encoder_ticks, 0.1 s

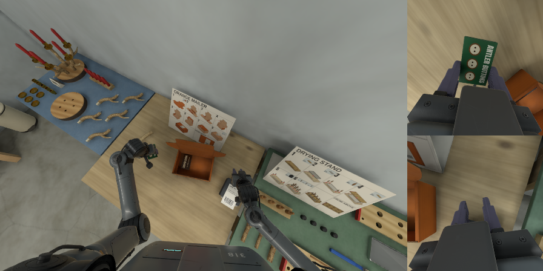R joints -24 31 -39 120 34 -55 17, 315 -186 119, 54 -1 -84, -1 -100 1, 30. L joints -3 -1 25 99 -65 -89 62, 394 330 114, 11 4 -99, 37 -93 0, 54. Torso joints 593. Base. Camera 216 3 920, 36 2 -93, 6 -100 0
1770,2399,1599,3412,2438,1426,2240,30,2018,2037,2327,3179,1307,1030,2754,54,593,0,0,2048

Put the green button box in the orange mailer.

1770,2399,1599,3413,2438,1426,2240,30,1981,2022,2254,3222,1268,1023,2801,52,593,0,0,2048
